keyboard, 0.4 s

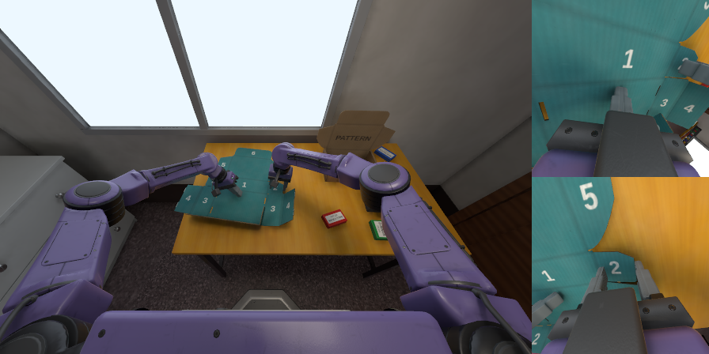R 55 667 472, -6 100 1, 99 6 -16, 52. L -123 681 442, 50 86 -7, 85 -50 -13, 0. Base. Head 0 52. Camera 1456, 0 79 62, 100 0 0

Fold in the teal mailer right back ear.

R> a33 r36 w6 x1
